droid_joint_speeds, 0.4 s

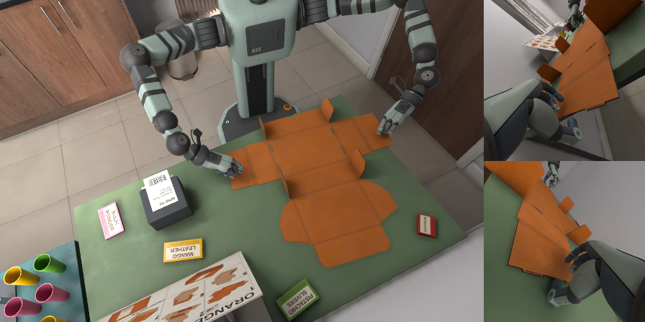R joints 124 53 36 88 6 -36 -91, 568 -243 5, 15 25 -96, 46 84 29, 22, tips 13 15 90, 14 63 91, 5 37 62, -8 34 56. L joints 127 58 32 88 6 -39 -93, 558 278 1, 16 -25 -95, -49 82 -30, 22, tips 13 -15 91, 14 -63 91, 5 -37 63, -8 -34 56. Torso joints 517. Base. Camera 1023 -252 821, -51 5 -86, 24 97 -9

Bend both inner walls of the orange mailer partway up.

[0.00, -0.01, 0.01, 0.02, 0.00, 0.02, 0.01, 0.74, 0.002, 0.003, -0.001, 0.000, 0.000, 0.000, 0.000, 0.000, 0.000, 0.000, 0.000, 0.000, 0.00, -0.01, 0.01, 0.02, 0.00, 0.02, 0.01, 0.72, 0.000, 0.000, 0.000, 0.000, 0.000, 0.000, 0.000, 0.000, 0.000, 0.000, 0.000, 0.000, 0.000, 0.000, 0.000, 0.000]
